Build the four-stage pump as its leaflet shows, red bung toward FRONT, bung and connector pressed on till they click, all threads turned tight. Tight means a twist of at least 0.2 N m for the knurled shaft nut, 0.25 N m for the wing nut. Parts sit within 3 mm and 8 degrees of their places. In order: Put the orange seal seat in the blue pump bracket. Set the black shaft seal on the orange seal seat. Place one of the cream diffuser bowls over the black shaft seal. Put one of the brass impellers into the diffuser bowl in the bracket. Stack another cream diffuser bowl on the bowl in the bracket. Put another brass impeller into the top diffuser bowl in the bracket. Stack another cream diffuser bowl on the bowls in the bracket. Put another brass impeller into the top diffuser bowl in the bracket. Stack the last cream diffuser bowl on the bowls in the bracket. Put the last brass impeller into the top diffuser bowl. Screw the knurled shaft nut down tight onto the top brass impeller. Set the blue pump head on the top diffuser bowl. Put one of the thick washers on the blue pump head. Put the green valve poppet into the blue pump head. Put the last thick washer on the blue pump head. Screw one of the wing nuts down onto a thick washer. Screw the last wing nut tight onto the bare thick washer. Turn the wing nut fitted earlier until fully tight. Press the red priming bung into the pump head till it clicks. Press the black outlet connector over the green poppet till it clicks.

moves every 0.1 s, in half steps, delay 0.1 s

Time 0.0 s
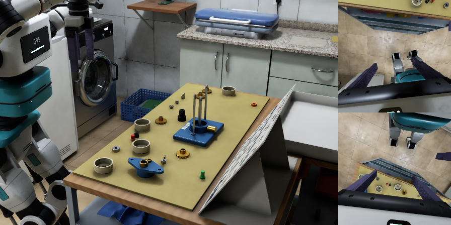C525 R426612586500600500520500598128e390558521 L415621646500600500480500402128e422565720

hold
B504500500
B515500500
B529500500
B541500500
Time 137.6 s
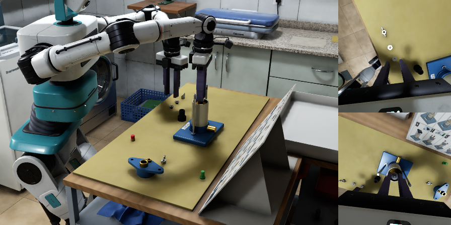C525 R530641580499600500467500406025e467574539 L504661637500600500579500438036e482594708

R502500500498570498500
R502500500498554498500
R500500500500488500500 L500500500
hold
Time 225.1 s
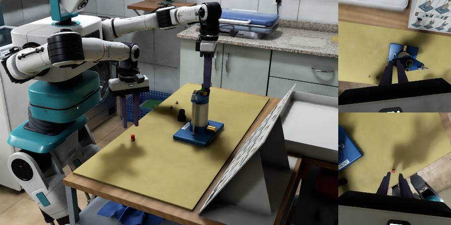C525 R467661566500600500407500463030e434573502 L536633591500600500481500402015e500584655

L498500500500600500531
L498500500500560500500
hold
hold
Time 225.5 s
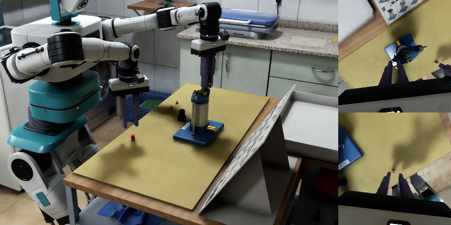C525 R467661566500600500407500463030e434573502 L535633591500600500423500436027e500585655

hold
L502502500
hold
L500500500
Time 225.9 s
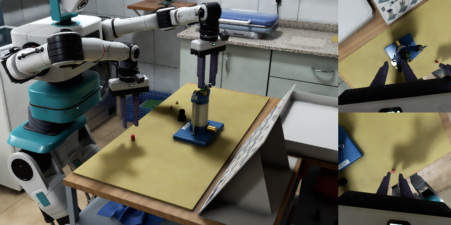C525 R467661566500600500407500463030e434573502 L536634591500600500423500436046e500585655

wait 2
L500500500500454500500
L500500500500408500500e498490500
L500500500500394500500
L500500500500392500500
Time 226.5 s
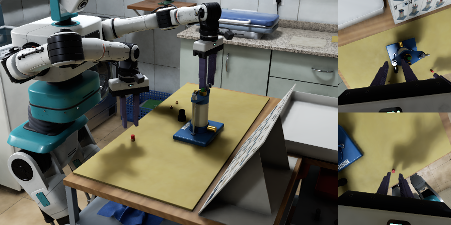C525 R467661566500600500407500463030e434573502 L535634591500600500441500419046e500584655

L500500500500392500500
L500500500500392500500
L500500500498392500500
L500500500498392500500
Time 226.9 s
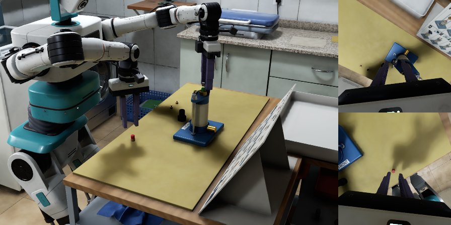C525 R467661566500600500407500463030e434573502 L535634591500600500531500405046e500583655

L500500500500392500500
L500500500500392500500
L500500500500392500500
L500500500500394500500
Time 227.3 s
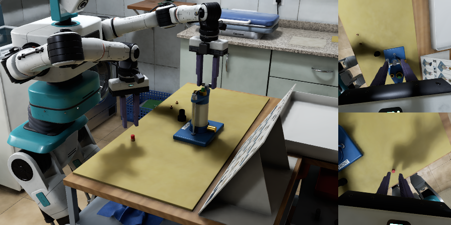C525 R467661566500600500407500463030e434573502 L535634591500600500591500459046e500583655

L500500500498394500500
L500500500498392500500
L502500500500392500500
L502500500500392500500
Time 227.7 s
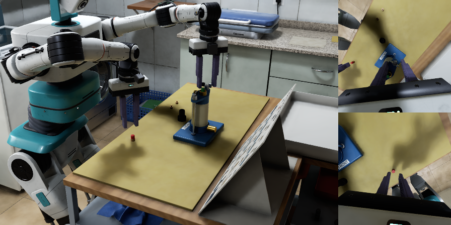C525 R467661566500600500407500463030e434573502 L535634591500600500592500540046e500582656

L500500500500392500500e498488500
L500500500500392500500
L500498500500392500500
L498500500500394500500
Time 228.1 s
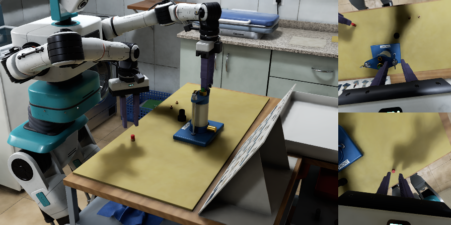C525 R467661566500600500407500463030e434573502 L536633591500600500532500595046e499580656

L500500500500394500500
L500500500500392500500
L500500500500392500500
L500500500500392500500
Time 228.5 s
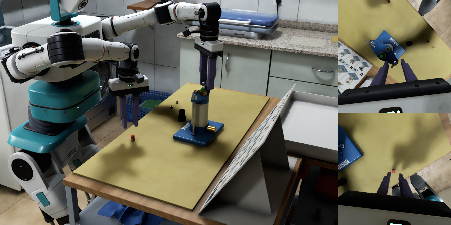C525 R467661566500600500407500463030e434573502 L536634591500600500451500587046e499579656

L500500500500392500500
L500500500500392500500
L500500500500394500500
L500500500500400500500
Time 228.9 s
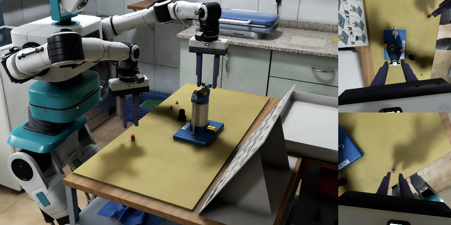C525 R467661566500600500407500463030e434573502 L536634591500600500403500523046e498577655

L500500500500438500500
hold
hold
L498500500500500500460
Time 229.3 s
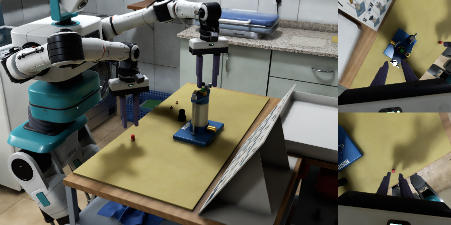C525 R467661566500600500407500463030e434573502 L536634591500600500403500475046e498577655

L498500500500500500460
L500500500500500500460
hold
L498500500500500502472
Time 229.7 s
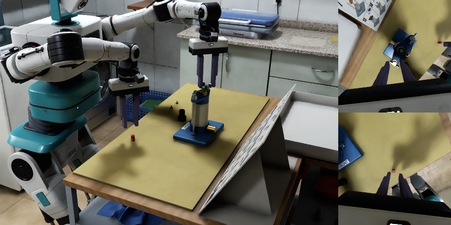C525 R467661566500600500407500463030e434573502 L535633591500600500403500475037e498577655

hold
L500500500500508500500
L500500500500548500500
L500500500500588500500
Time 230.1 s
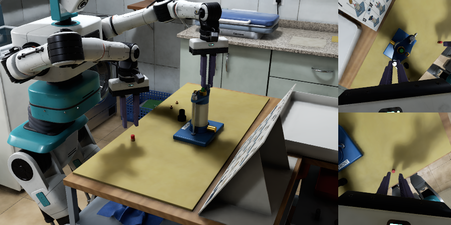C525 R467661566500600500407500463030e434573502 L536634591500600500403500477015e498577655

L500500500500604500500
L500500500500608500500
L500500500500608500500e500500500
L500500500500608500500
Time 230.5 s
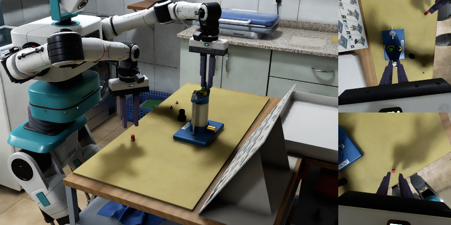C525 R467661566500600500407500463030e434573502 L535634591500600500413500550015e499578655

L500500500500608500500
L502500500500608500500
L502500500500608500500
L502500498500608500500
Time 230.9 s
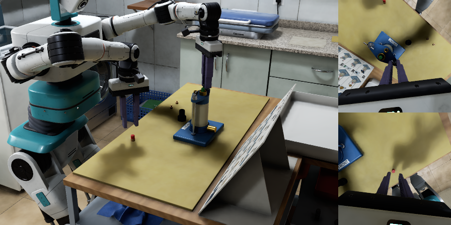C525 R467661567500600500407500463030e434573502 L535634591500600500468500595015e499579656

L502500498500608500500
L502500498500608500500
L502500498500608500500
L502500498500608500500
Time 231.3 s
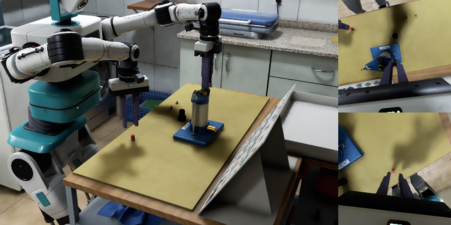C525 R467661567500600500407500463030e434573502 L535634592500600500558500581015e499581655

L500500498498608500500
L500500498498608500500
L500500498500608500500
L500500498500608500500
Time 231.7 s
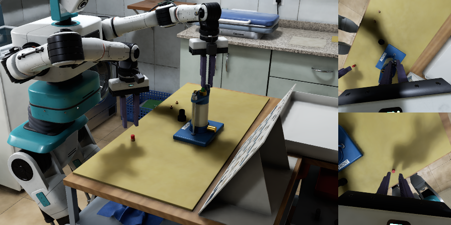C525 R467661566500600500407500463030e434573502 L536634592500600500599500512015e500582656

L500500498500608500500
L500500498500608500500
L500500498500608500500
L500500498500608502500
